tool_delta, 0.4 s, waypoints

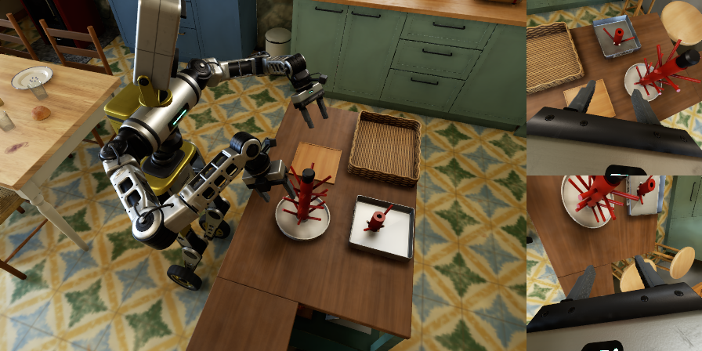R 33 768 532, 41 91 -9, 89 -42 -15, 70. L 184 799 881, 41 78 -47, -76 0 -66, 64. Base. Camera 1119, -1 78 62, 100 2 0

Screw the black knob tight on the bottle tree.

done
